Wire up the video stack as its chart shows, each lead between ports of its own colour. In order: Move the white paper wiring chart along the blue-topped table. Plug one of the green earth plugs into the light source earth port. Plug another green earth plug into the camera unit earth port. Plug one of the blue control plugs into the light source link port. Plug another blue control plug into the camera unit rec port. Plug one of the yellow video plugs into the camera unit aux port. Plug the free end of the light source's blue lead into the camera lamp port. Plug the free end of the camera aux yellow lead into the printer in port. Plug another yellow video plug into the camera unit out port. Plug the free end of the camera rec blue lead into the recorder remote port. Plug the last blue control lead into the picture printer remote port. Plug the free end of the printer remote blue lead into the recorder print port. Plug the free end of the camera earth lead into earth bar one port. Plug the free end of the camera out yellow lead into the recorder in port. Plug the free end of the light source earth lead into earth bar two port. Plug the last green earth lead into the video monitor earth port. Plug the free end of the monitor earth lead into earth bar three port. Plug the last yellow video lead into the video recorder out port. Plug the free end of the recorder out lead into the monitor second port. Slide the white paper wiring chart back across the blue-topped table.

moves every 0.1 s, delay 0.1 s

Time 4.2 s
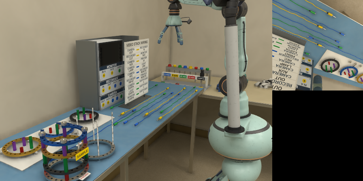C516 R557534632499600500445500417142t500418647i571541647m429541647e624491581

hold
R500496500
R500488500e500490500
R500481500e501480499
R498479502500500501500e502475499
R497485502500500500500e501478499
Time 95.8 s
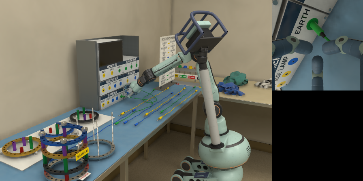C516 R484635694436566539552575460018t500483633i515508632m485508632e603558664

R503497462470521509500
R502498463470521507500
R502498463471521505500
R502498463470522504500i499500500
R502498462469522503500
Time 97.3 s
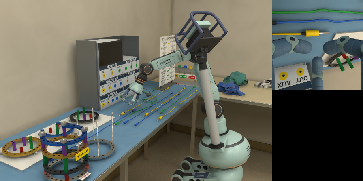C516 R489632630455587480432452444020t500482633i515509632m484509632e600559662

R502500464474521485500
R501502463475521484500
R500508464477519483500
R500514467480517484500
R499521475486512489500
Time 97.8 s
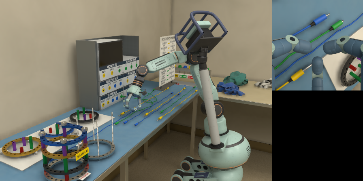C516 R490633609468583455407463498020t500482633i515509632m484509632e593561659

R498522486493505495500
R498515494
hold
R501500500500500500500
hold
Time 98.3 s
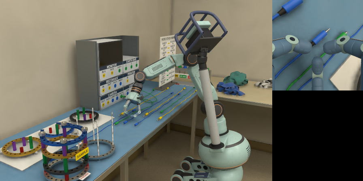C516 R490641603471581449405471509020t500482633i515509632m484509632e587564657

hold
R496505496
R493511492
R493514492
R495514494
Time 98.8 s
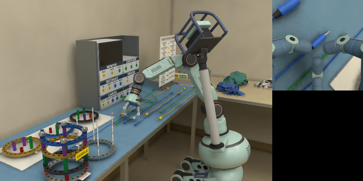C516 R488644600471581449405471509020t500482633i515509632m484509632e585565656

R498512497
R500510499
R500506500
Rm499499501
hold
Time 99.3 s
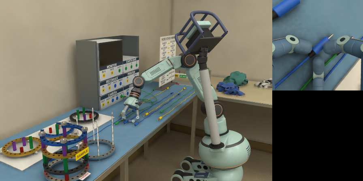C516 R487648600470581449405471509020t500482633i515509632m486510632e583566655

hold
Rt500505500i496497500m502497501
R500504499499500500500
Rt500505500i496497500m503497500
R500504498t500504500i496498500m503496500
Rt500504500i496498500m503496500
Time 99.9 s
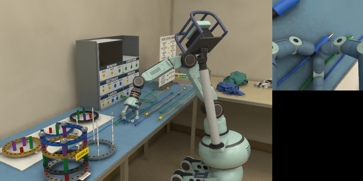C516 R487648600470581450405470509013t500487633i512507632m487509633e583566656

Rt500505500i496498500m501497500
Rt500501499i498499499m501497498
Rt500504497i495497497m505495496
R500504498m506495496
R500503498
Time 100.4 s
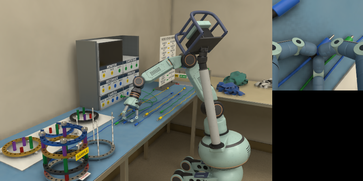C516 R487648600470581449405470509008t500490633i508505632m487509633e583566656

R500502498
R500501498t500503498m505495497
R500500498t500504497i497498498m506495496
R500499499
R500497499t500505497i496497498m507494495
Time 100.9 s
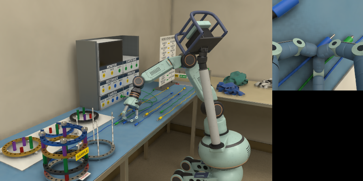C516 R487647599470581449405471509004t500491632i505504630m489508633e583566655

R500493500
R500486500t500503498i499499499m504495497
R500478500t500503498i500499500m502495498
R500480500t500503498i499499499m502497499
R500490500t500503498i498498498m503498498
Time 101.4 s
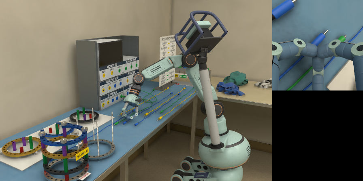C516 R487641599470581449405471509000t500492632i505504631m492505631e585565656

Rt500504501i498498502m503498502
R500500500
Rm503498501
R502502502t500490499i510505499m492504499
R504506505
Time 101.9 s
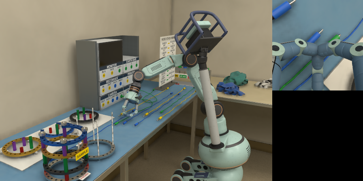C516 R487639599470581449405471509000t500492635i506504634m492505634e585565656

R505506508t500492498m493504499
R506504510t500497499
R505503508
R503501504
R501500501
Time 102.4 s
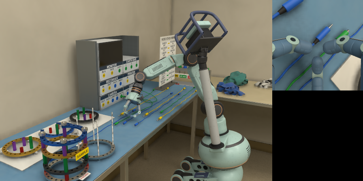C516 R490641603470581449405471509019t500483632i515509632m485509633e588564657

hold
hold
hold
R495505492505497498500
R490511486509495495500
R489514485509495495500
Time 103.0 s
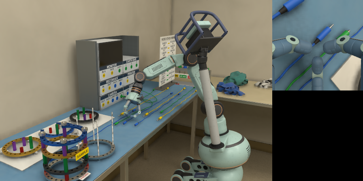C516 R489642602472582451404472507020t500482632i515509632m484509633e586565657

R493513489506496497500
R497512494
R499510499
R500506500500500500500
hold
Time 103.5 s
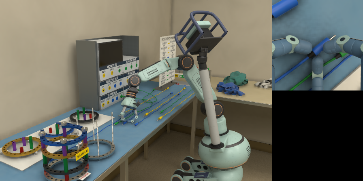C516 R486648598479588458403476499019t500483632i515509632m486509632e578569652

R500504499
Rt500499501i500500501
Rt500504500i496498500m502497501
hold
Rt500505500i496498500m503497500
Rt500504501i496498501m504497500
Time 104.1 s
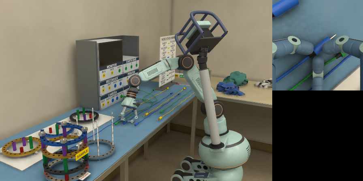C516 R486648598479588458403476499015t500486632i514508632m486509633e578569652

Rt500499500m502498500
Ri497498501m500499500
Ri497498501
Ri497498501
hold
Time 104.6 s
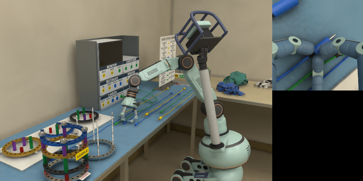C516 R486648598479588458403476499012t500485633i510506631m488508633e578569652

Rt500502499i499499500m503498498
Rt500504498i496498498m506496496
Rt500506496i493496496m509495494
hold
R500504499
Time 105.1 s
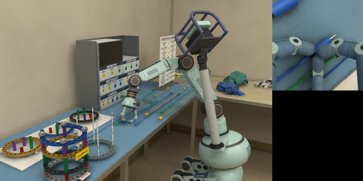C516 R486648598479588458403476499007t500487632i507504628m490507632e578569652

R500502498t500505497
R500501498m506495496
R500500499t500505498
R500499499
R500498499i498499500m506495496
